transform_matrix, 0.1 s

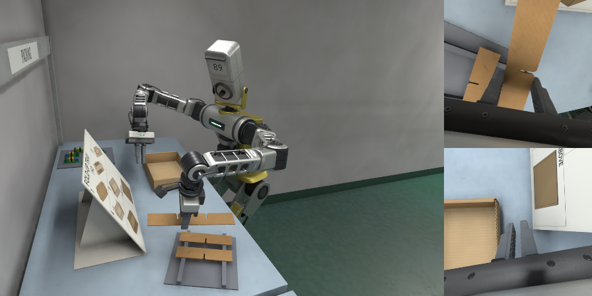R 466 -46 119, 18 42 -89, 98 -10 15, 10. L 512 369 105, -6 -25 -97, -45 -86 25, 43. Base. Camera 901 947 615, -62 -70 -36, -77 63 9
right matrix: 0.025 0.984 0.177 0.466 0.903 -0.098 0.418 -0.046 0.429 0.149 -0.891 0.119; gripper: 0.010
left matrix: 0.892 -0.448 -0.062 0.512 -0.448 -0.858 -0.252 0.369 0.060 0.253 -0.966 0.105; gripper: 0.043
base: 0.000 0.000 0.000

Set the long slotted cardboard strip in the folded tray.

right matrix: 0.263 0.957 0.119 0.454 0.846 -0.288 0.449 -0.028 0.464 -0.017 -0.885 0.140; gripper: 0.021
left matrix: 0.939 -0.335 -0.072 0.491 -0.336 -0.859 -0.386 0.311 0.068 0.386 -0.920 0.122; gripper: 0.033
